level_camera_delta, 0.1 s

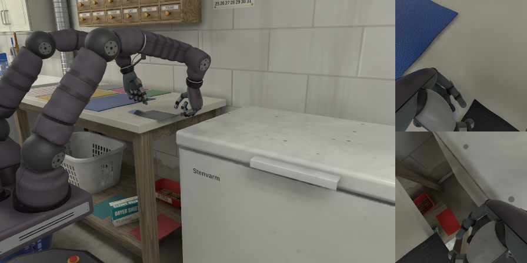R -78 303 1271, -68 58 45, 61 79 -7, 9, tips 15 23 140, 15 61 140, 7 34 80, -9 32 70, -22 32 63. L -245 290 1422, 52 69 -50, 21 -67 -71, 10, tips 15 -23 140, 15 -61 141, 7 -35 80, -9 -32 70, -22 -32 63. Camera 1181, 0 30 95, 100 2 0

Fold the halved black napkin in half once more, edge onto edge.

R501498487502499504501t500500500i500500500m500500500r500500500l500501499 L487478497519513504500t500500500i499501500m500500500l500500500
